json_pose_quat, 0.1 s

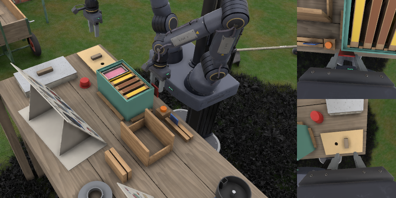R 408 -338 183, 0 0 -100, 11 -99 0, 45. L 304 107 118, 5 1 -100, 11 -99 -1, 49. Base. Camera 903 936 1049, -40 -59 -71, -85 52 4
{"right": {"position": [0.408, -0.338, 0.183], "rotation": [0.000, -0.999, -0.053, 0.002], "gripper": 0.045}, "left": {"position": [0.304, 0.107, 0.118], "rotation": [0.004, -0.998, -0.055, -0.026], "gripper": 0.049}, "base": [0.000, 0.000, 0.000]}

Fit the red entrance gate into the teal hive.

{"left": {"position": [0.311, 0.072, 0.114], "rotation": [0.001, -0.998, -0.054, -0.026], "gripper": 0.043}}
